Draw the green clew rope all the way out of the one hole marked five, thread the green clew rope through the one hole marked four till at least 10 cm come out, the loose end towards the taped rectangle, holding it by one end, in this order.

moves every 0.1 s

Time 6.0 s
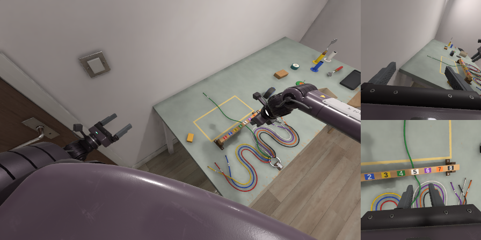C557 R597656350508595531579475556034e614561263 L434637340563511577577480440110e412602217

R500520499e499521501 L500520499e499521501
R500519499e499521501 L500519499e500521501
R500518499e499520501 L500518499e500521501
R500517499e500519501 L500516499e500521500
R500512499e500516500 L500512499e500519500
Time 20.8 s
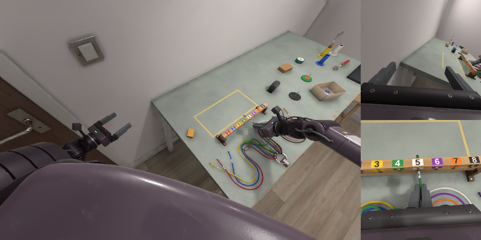C557 R599664348471579553581491558003e621570245 L434636340563511577577480440110e412603217

R499499500
hold
hold
hold
R500498499
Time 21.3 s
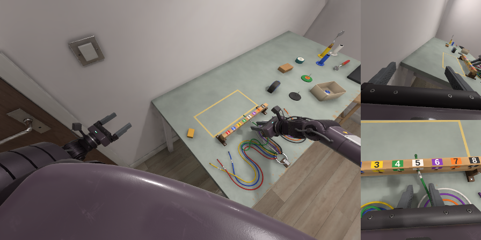C557 R599664348471579553581491558034e622570245 L434636340563511577577480440110e412603217

R499493498
R499487497
R499485496
R499486496
R499491498
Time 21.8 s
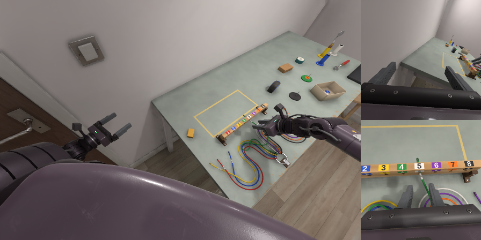C557 R599658347471579554581490558034e623568242 L434636340563511577577480440110e412603217

R499497499
hold
hold
R497505505
R495512511
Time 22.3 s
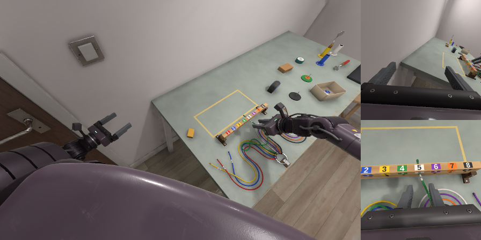C557 R598658348471579553581491558034e623568244 L434636340563511577577480440110e412603217

R493514514
R494512513
R496507507
R499502501
hold
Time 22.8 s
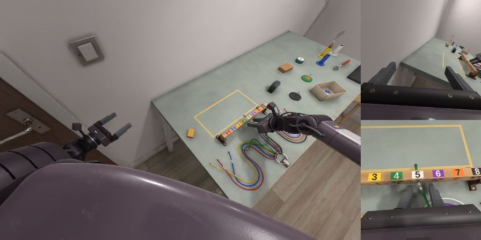C557 R596664353471580553581491558034e619571249 L434636340563511577577480440110e412603217

R500499499500500500466
hold
hold
R500499499
hold
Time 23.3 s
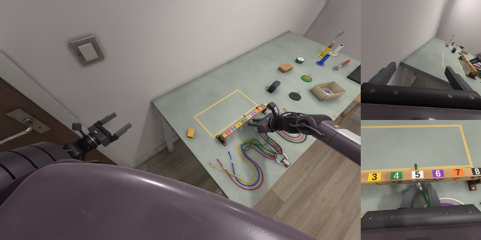C557 R596664353471580553581491558019e619571250 L434636340563511577577480440110e412603217

hold
hold
hold
R501499498
R506499489
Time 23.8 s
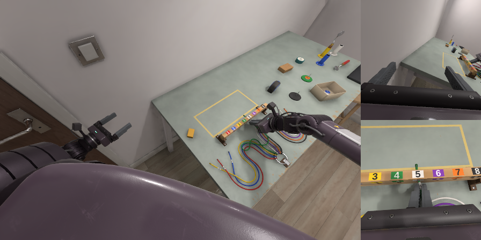C557 R596664353471580553581491558003e619571249 L434636340563511577577480440110e412603217

R512499479
R514499474
R512498474500500500500
R502498477498500499500
R491498481496500497500
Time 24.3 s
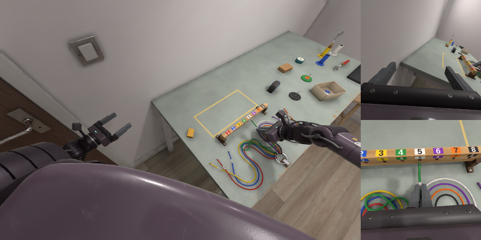C557 R601663341472580552581491558003e624569239 L434636340563511577577480440110e412603217

R484498484495501496500
R482498486494501496500
R488499491
R495499497499500499500
hold
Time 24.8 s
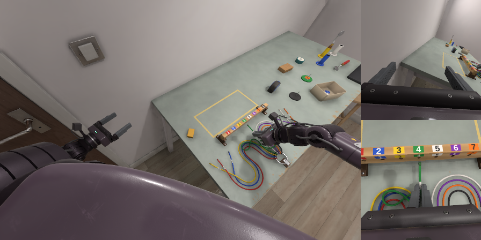C557 R595663335477585547581490558003e625567238 L434636340563511577577480440110e412603217

R500499499
hold
hold
hold
hold
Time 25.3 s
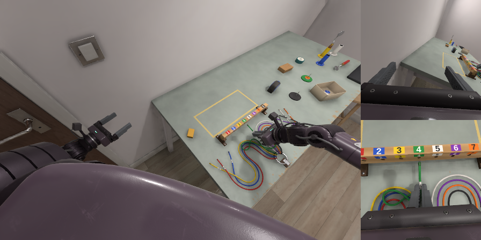C557 R595663335477585547581490558003e625567238 L434636340563511577577480440110e412603217

R499502501
R497504503
hold
hold
hold
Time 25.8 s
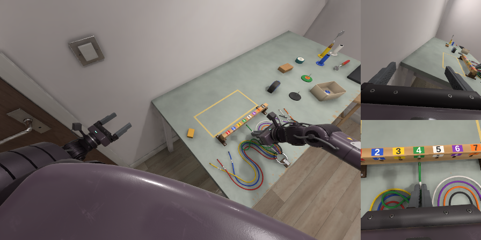C557 R594664336477585547581490558003e624568239 L434636340563511577577480440110e412603217

hold
hold
hold
hold
hold
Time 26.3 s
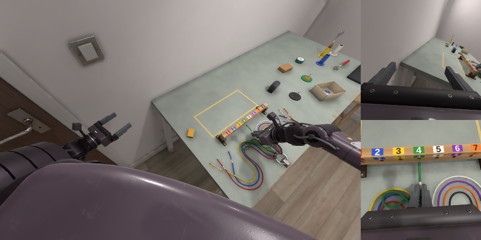C557 R594664336477585547581490558003e624568239 L434636340563511577577480440110e412603217

hold
R497497502
R495496505
R496499504
R499503502
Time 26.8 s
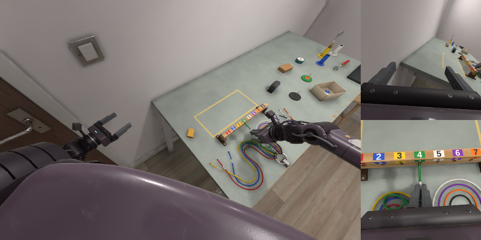C557 R593663338477585547581490558003e624568240 L434636340563511577577480440110e412603217

R499505501
R498505501
R496502504e497500510
R495499507
R493496510
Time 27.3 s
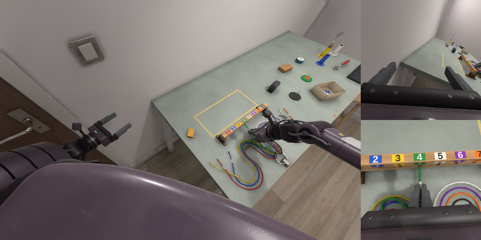C557 R591665340477585547581490558003e623568244 L434636340563511577577480440110e412603217

R490494512
R489492514
R490493513
R494496507
hold
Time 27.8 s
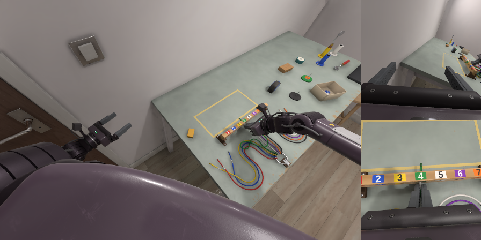C557 R587663346477585547581490558003e620569249 L434636340563511577577480440110e412603217

hold
hold
hold
hold
hold
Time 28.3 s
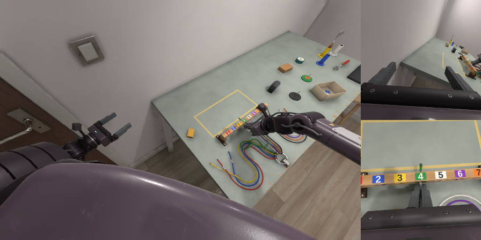C557 R586663347477585547581490558003e620569249 L434636340563511577577480440110e412603217

hold
hold
hold
hold
R500499499500500500523
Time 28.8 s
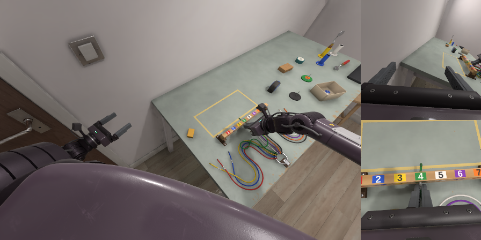C557 R586663347477585547581490558003e620569249 L434636340563511577577480440110e412603217

hold
hold
hold
hold
hold
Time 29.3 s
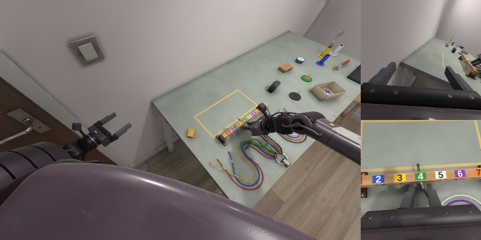C557 R586663347477585547581490558026e620569249 L434636340563511577577480440110e412603217

R501492498498501497500
R502481497495502492500
R501475499493502488500
R498479503493502487500
R494486509493502487500
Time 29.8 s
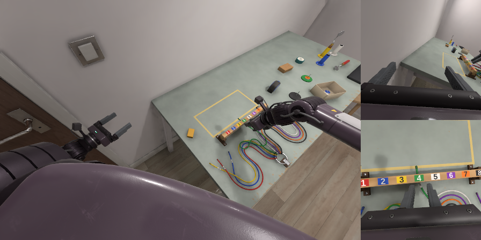C557 R587654347492592539581483556026e619563255 L434636340563511577577480440110e412603217

R489495515492503487500
R485499520492503487500
R484501521492502487500
R487499516495502490500
R494499506498501495500
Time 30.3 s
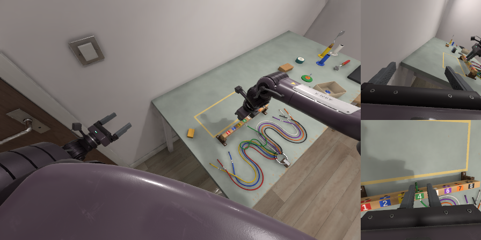C557 R580653356515595526578473556026e602561275 L434636340563511577577480440110e413603216

R500499499
hold
hold
hold
R499509499
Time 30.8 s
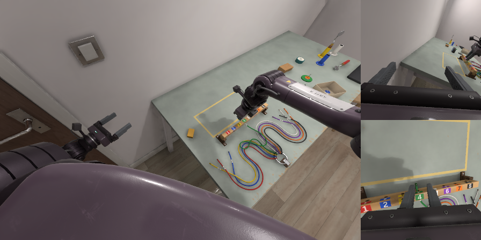C557 R580653357516595526578472556026e600561277 L434636340563511577577480440110e412603217

R499518498
R500522497
R501519497
R501512497
hold
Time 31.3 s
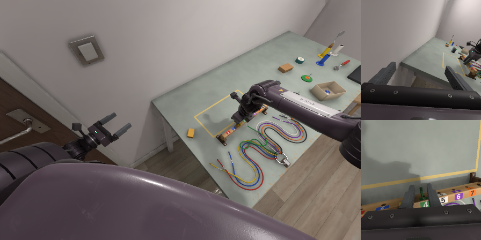C557 R579663356516595526578472556026e599566277 L434636340563511577577480440110e412603217

R500499499
R500499499500500500474
hold
hold
hold
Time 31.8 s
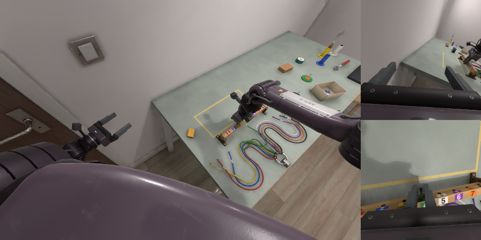C557 R580663356516595526578472556007e599566277 L434636340563511577577480440110e412603217

hold
hold
R499499500
R492499510
R484500520
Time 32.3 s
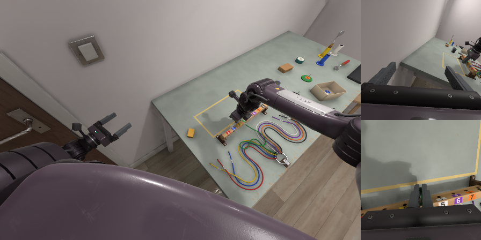C557 R578663359516595526578472556005e596567279 L434636340563511577577480440110e412603217

R478501524501500502500
R475503525503499503500
R473506525505498505500
R471508524506498507500
R469508524506498509500
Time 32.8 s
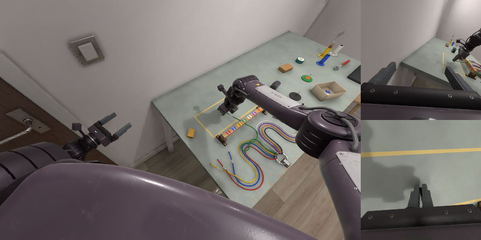C557 R562666374506594532579476556005e581571286 L434636340563511577577480440110e413603217

R470508523506497508500
R481504514505498505500
R494501504
hold
hold
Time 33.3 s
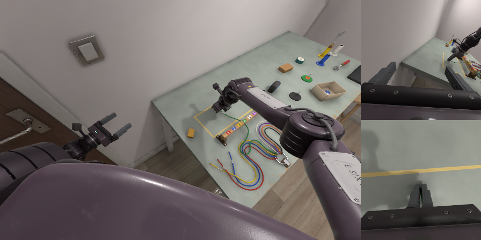C557 R555668380499593537579478557005e574574287 L434636340563511577577480440110e413603217

hold
hold
hold
R501499497
hold
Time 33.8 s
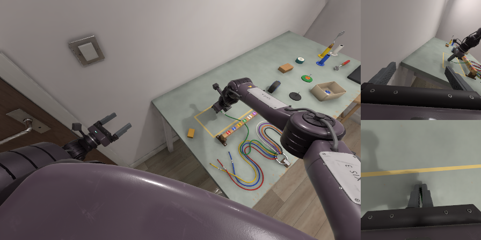C557 R556668379499593537579478557005e574574287 L434636340563511577577480440110e413603217

R501498498
hold
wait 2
R500499498500500500519
hold
hold
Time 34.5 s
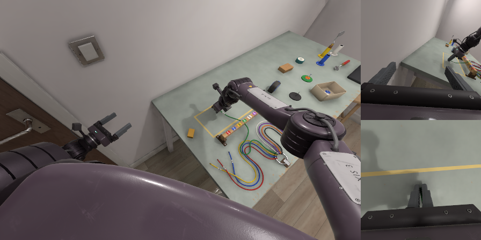C557 R555668379499593537579478557005e574574287 L434636340563511577577480440110e413603217

R501499499
hold
hold
R501491492500500500526
R503474482e535490492
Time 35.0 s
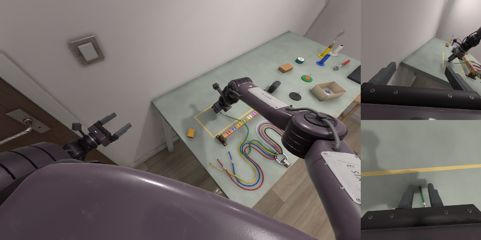C557 R555668379499593537579478557031e576573286 L434636340563511577577480440110e413603216

R506461477e543487487
R506458474
R505458474
R504459474
R503466479
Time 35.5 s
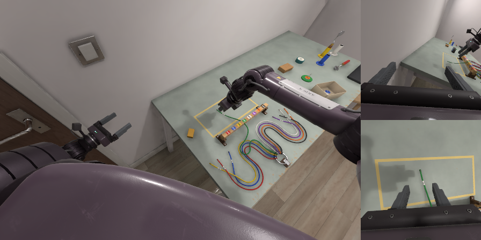C557 R558645365500593538579477556050e598564278 L434636340563511577577480440110e412603217

R502483489
hold
hold
hold
hold
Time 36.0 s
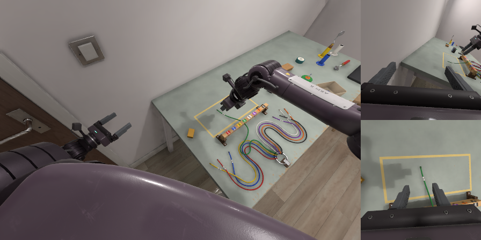C557 R558641363499593537579478557050e600562277 L434636340563511577577480440110e412603217

hold
hold
hold
hold
hold
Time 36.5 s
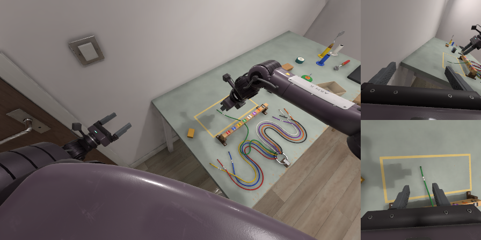C557 R558641363499593537579478557050e600562277 L434636340563511577577480440110e413603217

hold
hold
hold
hold
hold
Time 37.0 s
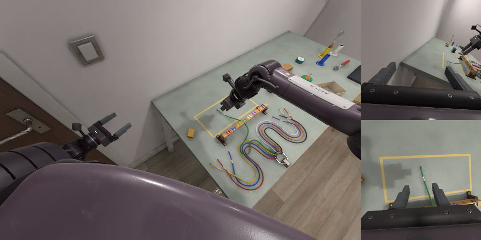C557 R558641363499593537579478557050e600562277 L434636340563511577577480440110e413603217

done
